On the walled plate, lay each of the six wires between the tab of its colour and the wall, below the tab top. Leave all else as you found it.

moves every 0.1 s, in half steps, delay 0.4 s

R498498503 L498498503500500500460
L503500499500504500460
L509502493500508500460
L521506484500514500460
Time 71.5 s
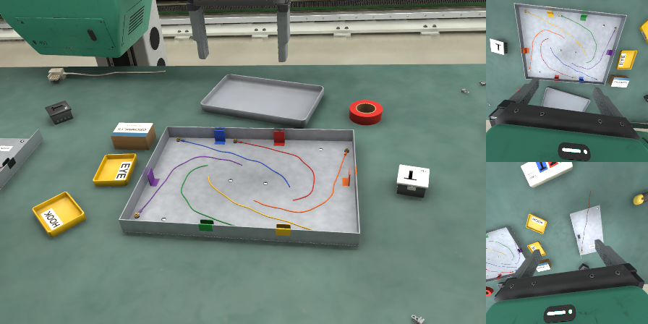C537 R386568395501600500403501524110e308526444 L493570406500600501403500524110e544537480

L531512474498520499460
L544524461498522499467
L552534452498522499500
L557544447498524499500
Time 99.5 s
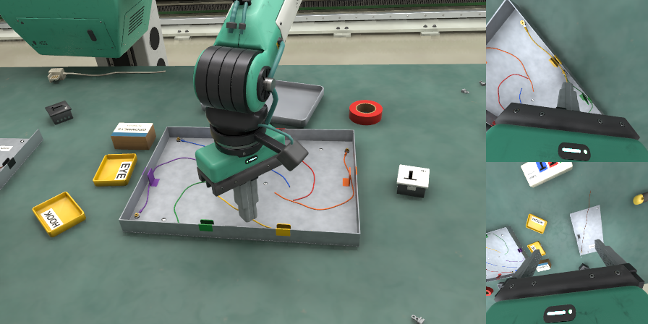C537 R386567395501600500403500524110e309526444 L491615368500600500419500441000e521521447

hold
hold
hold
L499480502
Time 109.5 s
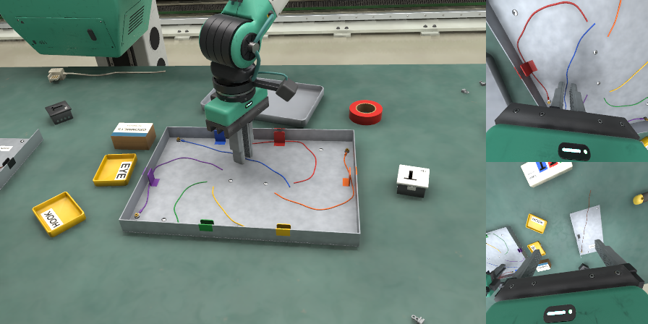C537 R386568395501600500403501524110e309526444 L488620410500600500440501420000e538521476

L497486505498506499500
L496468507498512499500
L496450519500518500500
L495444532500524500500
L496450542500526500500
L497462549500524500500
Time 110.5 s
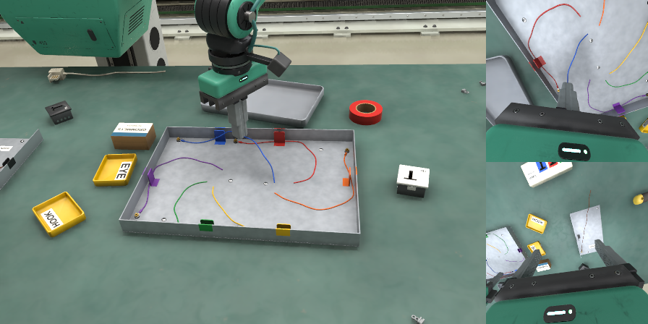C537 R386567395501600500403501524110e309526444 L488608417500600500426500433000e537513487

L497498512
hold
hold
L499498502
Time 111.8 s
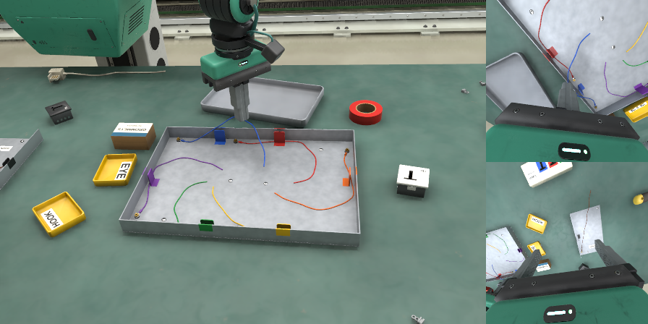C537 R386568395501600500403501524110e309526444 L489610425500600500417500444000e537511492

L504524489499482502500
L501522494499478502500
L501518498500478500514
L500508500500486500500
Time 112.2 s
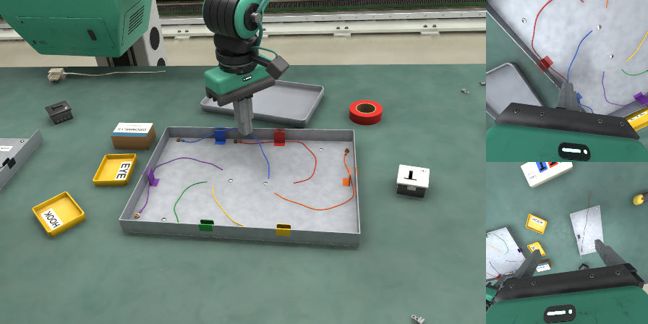C537 R386568394501600500403500524110e309526444 L490615420500600500418501442000e538515487

hold
hold
hold
hold
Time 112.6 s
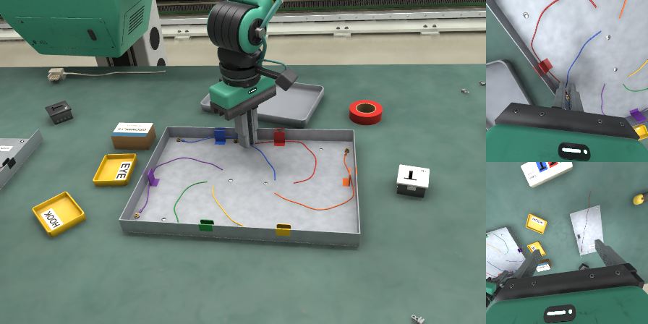C537 R386568395501600500403500524110e309526444 L491619419500600500427500431014e539518484

L499482502
L499464502
L496456500
L495458497
L492462490
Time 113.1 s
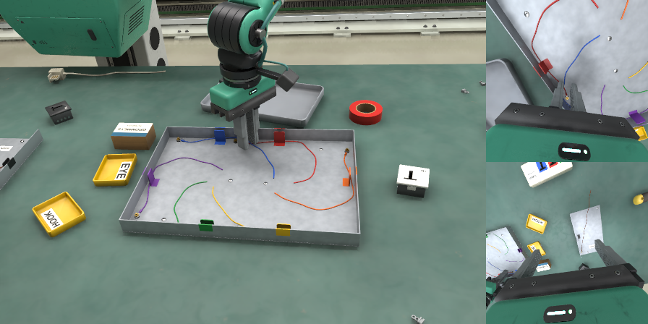C537 R386568394501600500403500524110e309526444 L491618419500600500427500431014e539517485

L489460484500500500540
L484444479500500500540
L482424475498500499540e489484491
L480414474498500499536e484476491
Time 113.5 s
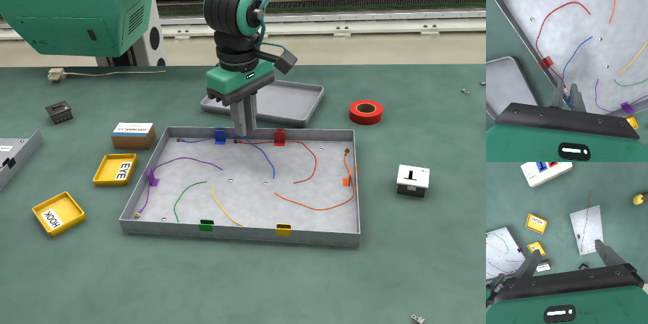C537 R386568395501600500403501524110e309526444 L490609418500600500427500431014e538514487

L480414474
L480416474
L482422475
L484434479
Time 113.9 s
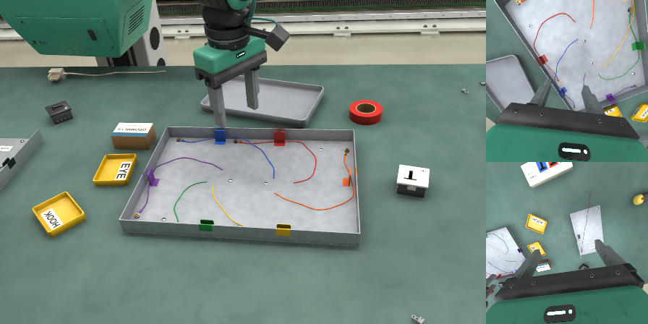C537 R386568395501600500403500524110e309526444 L487595412500600500427500431080e536511486

L488450486
L492468493
L495482497
hold
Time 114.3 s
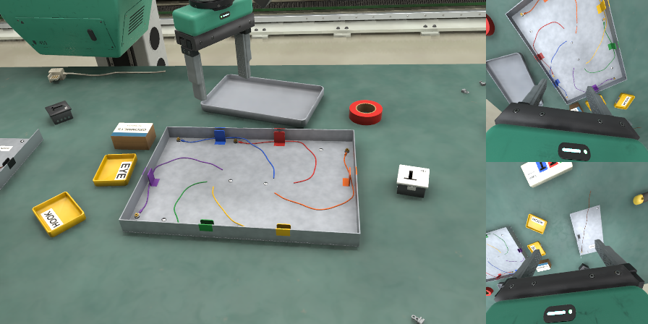C537 R386568394501600500403500524110e309526444 L483579407500600500427500431080e532506484

hold
hold
hold
hold
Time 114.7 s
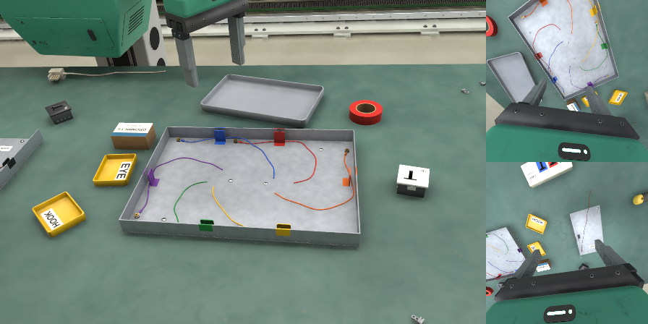C537 R386568395501600500403500524110e309526444 L482575405500600500427500431080e531504483

hold
hold
hold
hold
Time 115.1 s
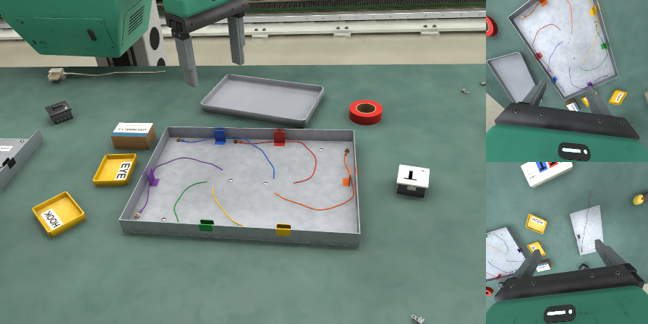C537 R386568395501600500403500524110e309526444 L482575405500600500427500431080e531504483

hold
hold
hold
hold
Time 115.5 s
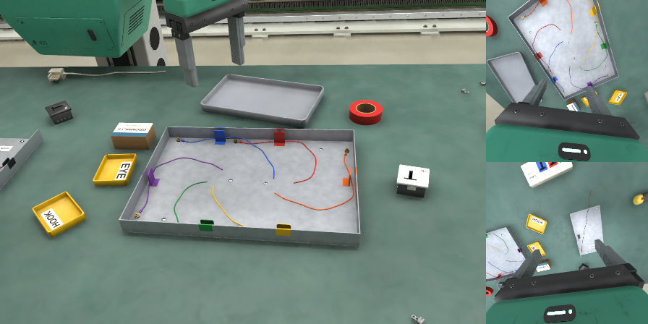C537 R386568395501600500403500524110e309526444 L482575405500600500427500431080e531504483

done
